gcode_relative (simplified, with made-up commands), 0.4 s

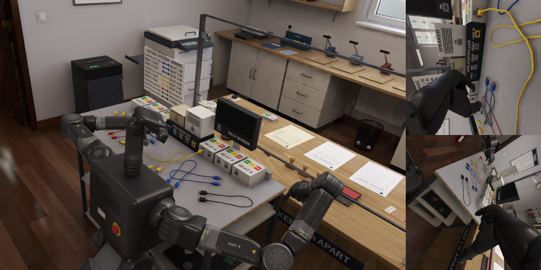R 506 -396 1073, 34 0 -94, 0 100 0, 72, tips 15 -12 123, 15 106 124, 6 44 74, -10 40 66, -22 39 59. L 478 524 975, 20 70 -69, -96 26 -1, 17, tips 15 -24 124, 15 -70 125, 6 -43 74, -10 -41 66, -21 -39 60. Base. Camera -538 -845 1941, 63 60 -49, 72 -69 9

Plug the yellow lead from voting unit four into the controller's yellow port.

T1 G91 G1 X-0.3 Y0.3 Z0.2 A0.0 B0.0 C0.0 S71.7
T2 G91 G1 X-31.7 Y51.2 Z-8.6 A-0.3 B0.0 C16.5 S17.1
